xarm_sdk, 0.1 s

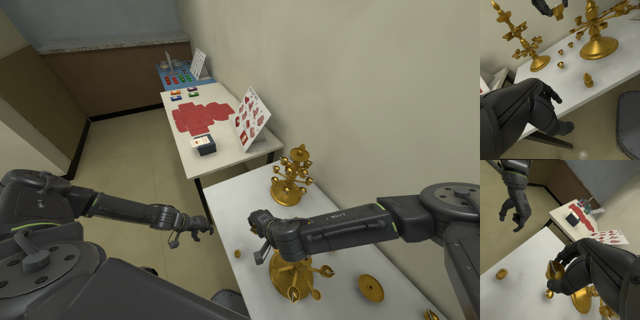R 353 39 951, 6 2 -100, 68 73 5, 30, tips 13 17 104, 20 59 105, 4 59 105, -9 36 47, -18 35 43. L 305 235 829, -15 -16 -98, -73 68 0, 25, tips 13 -13 105, 13 -66 105, 5 -37 62, -9 -34 55, -18 -33 49. Base. Camera 132 25 1512, 66 22 -72, 32 -95 0
right.set_servo_cartesian([353.1, 38.9, 951.4, 177.0, 1.5, 136.8])
right.set_gripper_position(313)
right.move_thumb(13.0, 17.1, 104.4)
right.move_index(20.2, 59.1, 105.4)
right.move_middle(4.4, 59.5, 105.4)
right.move_ring(-8.9, 36.1, 47.2)
right.move_little(-18.5, 35.3, 43.1)
left.set_servo_cartesian([305.4, 235.1, 828.6, 179.8, -12.6, -132.7])
left.set_gripper_position(267)
left.move_thumb(13.1, -13.1, 104.6)
left.move_index(12.9, -65.6, 105.1)
left.move_middle(5.3, -36.5, 62.3)
left.move_ring(-8.5, -33.7, 55.2)
left.move_little(-18.2, -33.4, 49.3)
base.move(0.0, 0.0, 0.0)

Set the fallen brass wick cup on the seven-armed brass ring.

right.set_servo_cartesian([344.1, 31.5, 946.1, 176.6, 1.8, 136.8])
right.set_gripper_position(157)
right.move_thumb(13.8, 28.7, 102.0)
right.move_index(19.0, 54.0, 104.0)
right.move_middle(4.3, 52.9, 103.5)
right.move_ring(-9.1, 36.4, 47.1)
right.move_little(-18.2, 35.3, 43.1)
left.set_servo_cartesian([304.6, 237.3, 828.1, 179.9, -12.7, -132.7])
left.set_gripper_position(269)
left.move_thumb(13.2, -13.0, 104.3)
left.move_middle(5.4, -36.6, 62.4)
left.move_ring(-8.6, -33.8, 54.9)
left.move_little(-17.6, -33.4, 48.7)
